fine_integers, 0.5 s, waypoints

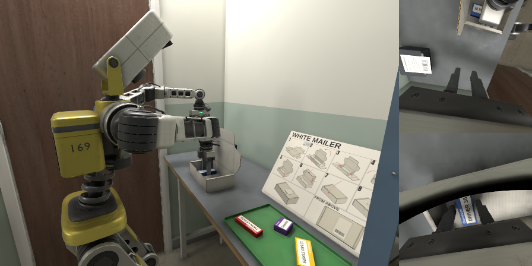R 486 109 26, 0 1 -100, -22 -98 -1, 47. L 554 269 212, 1 0 -100, -98 21 -1, 25. Base. Camera -81 -677 455, 54 81 -23, 83 -56 -1
48582,10852,2601,-31157,3476,26,4715,55435,26916,21166,-19712,24390,-63,2522,0,0,0

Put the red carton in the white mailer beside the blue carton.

48625,10618,5897,-31159,3478,1,4715,55411,26921,21158,-19714,24392,-60,2522,1,-4,-4
